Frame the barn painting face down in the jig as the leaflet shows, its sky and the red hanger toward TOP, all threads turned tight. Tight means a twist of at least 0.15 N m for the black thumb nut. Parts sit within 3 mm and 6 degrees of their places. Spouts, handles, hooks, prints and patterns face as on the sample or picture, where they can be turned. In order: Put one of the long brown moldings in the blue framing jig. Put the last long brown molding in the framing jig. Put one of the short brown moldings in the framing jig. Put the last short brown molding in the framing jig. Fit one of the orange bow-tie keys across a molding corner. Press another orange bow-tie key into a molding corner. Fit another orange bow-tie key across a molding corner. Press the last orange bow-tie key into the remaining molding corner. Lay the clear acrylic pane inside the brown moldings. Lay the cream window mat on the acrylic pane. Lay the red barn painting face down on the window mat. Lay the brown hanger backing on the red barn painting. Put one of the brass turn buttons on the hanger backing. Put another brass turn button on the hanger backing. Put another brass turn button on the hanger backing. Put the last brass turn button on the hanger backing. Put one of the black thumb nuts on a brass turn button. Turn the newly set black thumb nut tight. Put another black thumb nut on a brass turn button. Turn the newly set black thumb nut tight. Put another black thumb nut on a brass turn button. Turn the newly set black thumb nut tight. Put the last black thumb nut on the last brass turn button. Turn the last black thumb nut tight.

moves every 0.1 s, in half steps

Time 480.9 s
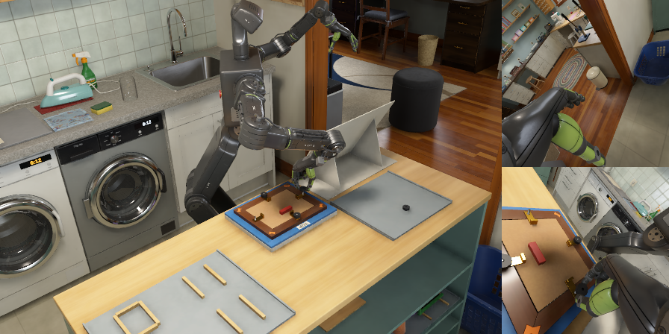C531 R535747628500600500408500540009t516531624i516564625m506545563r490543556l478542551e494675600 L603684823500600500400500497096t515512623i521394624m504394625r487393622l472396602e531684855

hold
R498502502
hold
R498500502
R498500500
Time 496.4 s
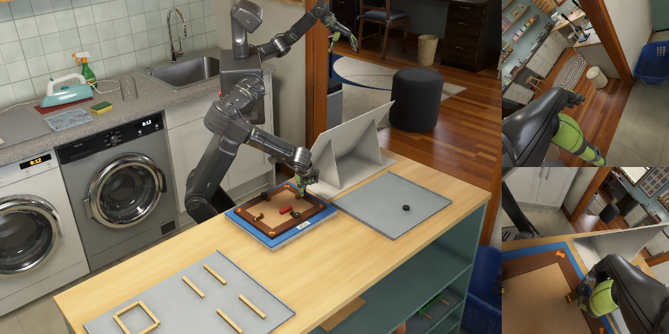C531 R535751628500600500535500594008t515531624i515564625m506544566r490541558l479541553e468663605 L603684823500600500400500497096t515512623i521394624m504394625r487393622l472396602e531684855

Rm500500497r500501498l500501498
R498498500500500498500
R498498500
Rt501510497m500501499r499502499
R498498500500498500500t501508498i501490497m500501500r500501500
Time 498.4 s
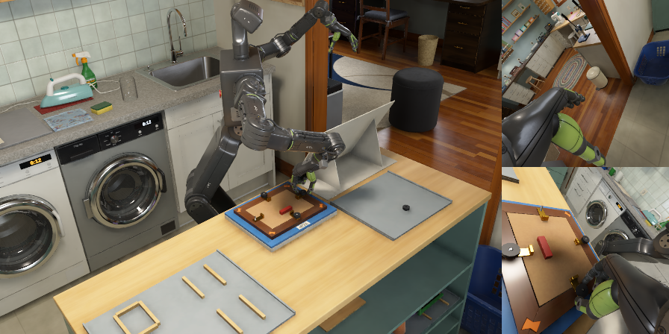C531 R535751628500600500404500529013t515527624i515568625m507542570r490541562l478540557e496676600 L603684823500600500400500497096t515512623i521394624m504394625r487393622l472396602e531684855

R498498500500504500500i500495500
R500498500500508500500t500504500i500495500
R498498500500518500500t500501500i500499500
R498500500500534500500t501505498i501494498l500500499
R498500500500562498500t501510498i501489497m500500497r500500497l500500497
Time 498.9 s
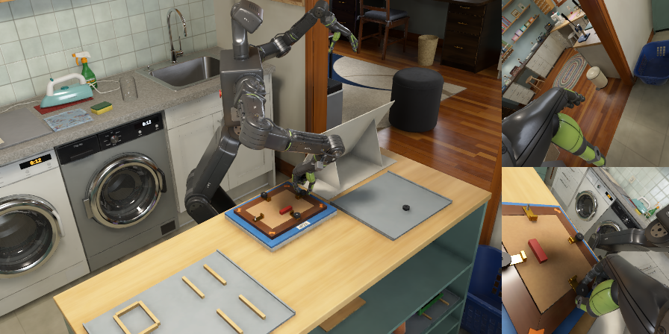C531 R535751628500600500412500548009t515529624i515564625m507544574r490541566l479539559e494675600 L603684823500600500400500497096t515512623i521394624m504394625r487393622l472396602e531684855

R498498500500586498500t502513496i502487496l501500497
R498498500500598500500m500500497e442476502
R498498500502598500500i502487496m500500497r500500497l501501498
R498498500500600498500m500500497l501500498
R498498500500600498500m500500497r500500497l500500498
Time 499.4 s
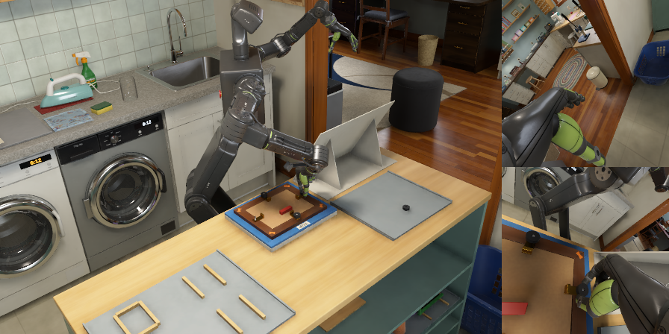C531 R535751628500600500483500599008t515530624i515564625m507544569r491540561l479540555e480668601 L603684823500600500400500497096t515512623i521394624m504394625r487393622l472396602e531684855

R498498500500600498500m500500497r499500497l500500498
R498498498500592498500
R498498498500558498500m500500497r500501497l500501498
R498498500500522500500
hold
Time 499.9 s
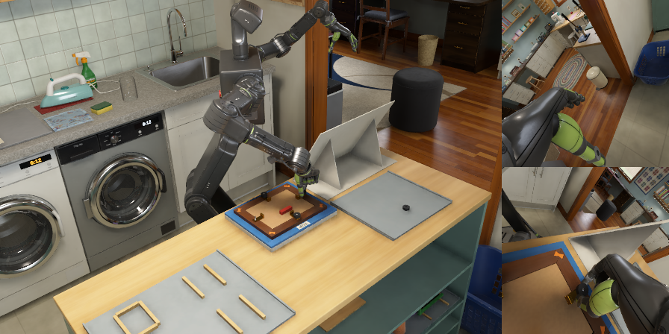C531 R535751628500600500537500593008t515531624i515564625m507544565r490541557l479540552e468662605 L603684823500600500400500497096t515512623i521394624m504394625r487393622l472396602e531684855

Rm500501498r499501499l500501499
R498498500500498498500t501509498i501490497
R498498500500492498500t500503499i500497499m499500500r500501500
R498498500500478500500t500499500i500501500m500499501r501499500l500499501
R498498500500444500500t500497500i500502500
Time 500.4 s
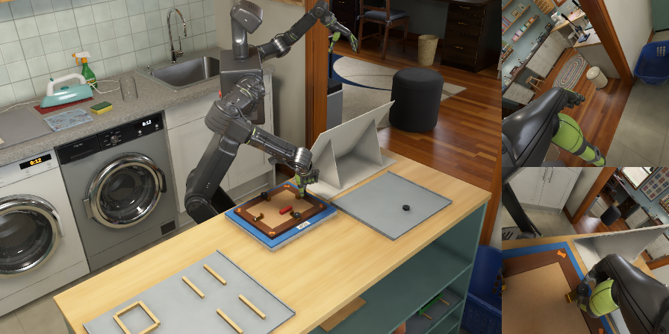C531 R535751628500600500525500597010t515530624i515566625m507544564r491541557l478541552e469662605 L603684823500600500400500497096t515512623i521394624m504394625r487393622l472396602e531684855

R500498502500412500500
R500498502500398500500
R500498502498394500500
R498498502498394500500
R498498502500394502500
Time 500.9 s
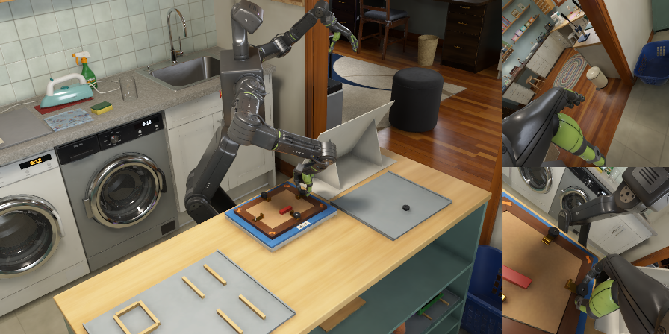C531 R535751628501600500435500576013t515527624i515567625m507544564r491541557l478540552e486671601 L603684823500600500400500497096t515512623i521394624m504394625r487393622l472396602e531684855

R498498502500394502500
R498498502498400500500
R498498502498438500500
Rm500500502r500500502l501500501
R496498500500498502500t500499500i500501500m500500505r500499504l501499503
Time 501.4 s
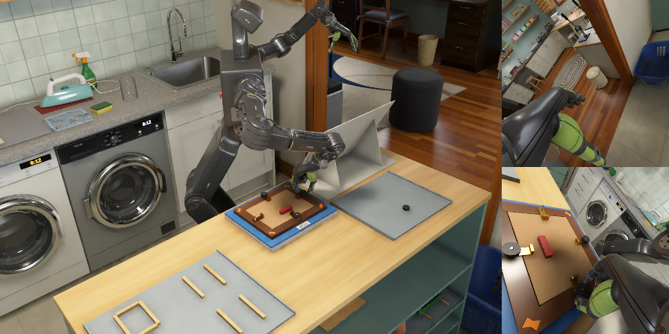C531 R535751628500600500404500529013t515527624i515567625m507544565r491541558l478540553e496676600 L603684823500600500400500497096t515512623i521394624m504394625r487393622l472396602e531684855

R498498500500500500500m499500506l501499504
Rr499500506
Rt500503501i500495500m499500506r499500506l500500505
R498498502500504500500i500495500
R498498502500508500500t500504500i500495500l500500502
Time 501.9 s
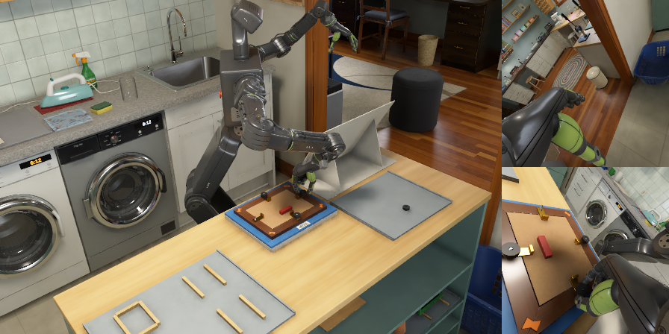C531 R535751628500600500404500530011t515529625i515565626m506543573r490540566l479539559e496676600 L603684823500600500400500497096t515512623i521394624m504394625r487393622l472396602e531684855

R498498500500520500500t500505500i500500499
R498498500500534500500t500504499i500495499
R498500500500560500500t501508498i501490498m500500498r500501498l500500498
R496500500500586500500t502513496i502485496m500500497r500500497l501500497
R496498500500598498500m500500497r500500497e442476502
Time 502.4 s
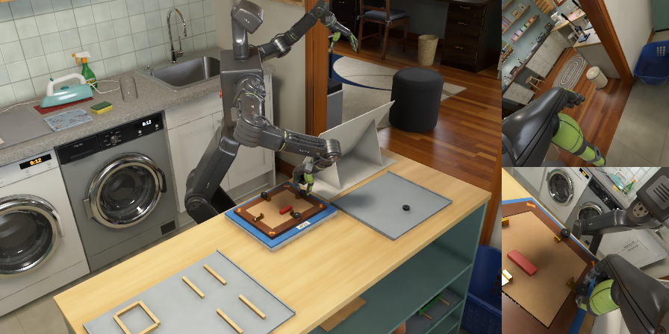C531 R535751628500600500433500574008t514530624i515564626m506543572r490540564l479539557e490673600 L603684823500600500400500497096t515512623i521394624m504394625r487393622l472396602e531684855

R498498500500600498500m500500497r500500497l501501497
R498498500500600498500t503513496m500500497r500500497
R498498498500600500500m500500497r500500497l500500498
R498498500500600500500m500500497r500500497l500500498
R498498500500594498500
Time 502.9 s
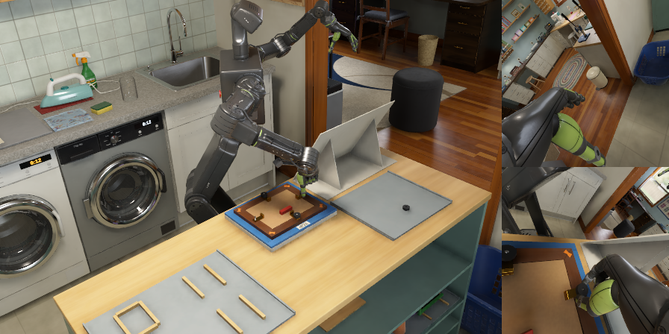C531 R535751628499600500519500598008t515531624i515564625m506544567r490540559l479540554e473665603 L603684823500600500400500497096t515512623i521394624m504394625r487393622l472396602e531684855

R496498500500560498500m500500497r500501497l500501498
hold
Rm500500497l500501498
hold
R498498500t502509497i502490497m500501499r500501499
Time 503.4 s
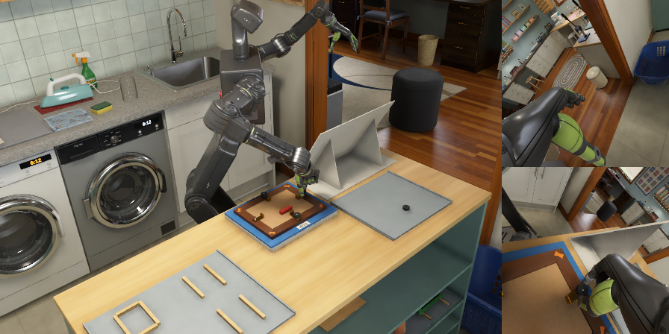C531 R535751628500600500536500593008t515531624i515564625m506544564r490541557l478541551e468662605 L603684823500600500400500497096t515512623i521394624m504394625r487393622l472396602e531684855

R498498500500492500500t500503499i500497499m500500501r500501500l500500501
R498498500500478500500t500499500i500501500r500500501
R498498500500446500500t500497500i500503500r500499501
R498498502500414500500t500497500i500503500
R500498502500396500500t500497500
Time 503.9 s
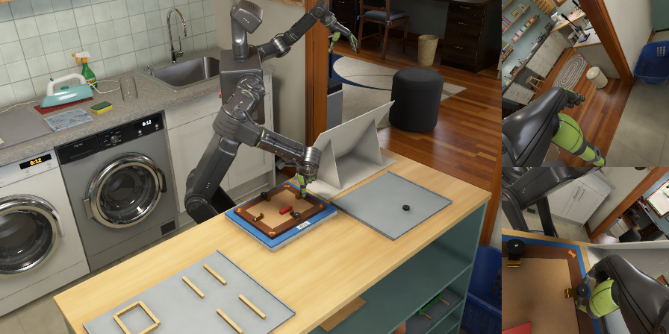C531 R535751628500600500489500599013t515528624i515568626m506544565r490541558l478541552e475666603 L603684823500600500400500497096t515512623i521394624m504394625r487393622l472396602e531684855

R500498502500394500500m500500501
R500498502500394500500m500499503r500500502l501499502
R498498502498394500500i500499500m500498504r500500504l501499504
R498498502498394500500m500500506l500500503
R498498502498402502500m500501505l500500503
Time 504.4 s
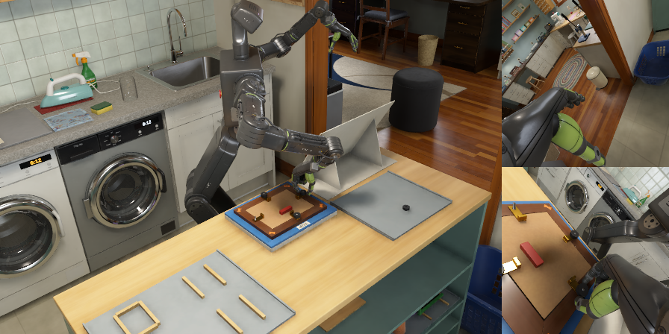C531 R535751628501600500411501546014t515526624i515568626m506542570r490541561l478540556e492674600 L603684823500600500400500497096t515512623i521394624m504394625r487393622l472396602e531684855

R498498502500438502500r500500502
Rm500500502l500500502
Rm500500502r500500502
Rr500500502l500500501
Rt500504500i500494500r500500503l501499502
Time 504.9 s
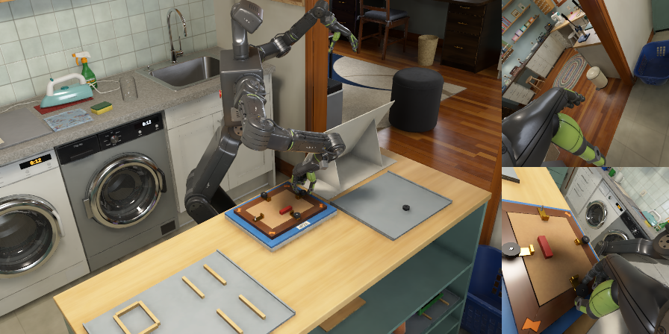C531 R535751628500600500404500529014t515526624i515568626m506543573r490541564l478540558e496676600 L603684823500600500400500497096t515512623i521394624m504394625r487393622l472396602e531684855

R498498502500504500500m500501501
R498498502500508500500t500504500i500494500
R498498500500518498500t500501500i500496499
R498498500498534498500t500506498i501492497m500500499r500500499l500500499
R498498500500562500500t501511497i502487496m500500497r500500497l500500497
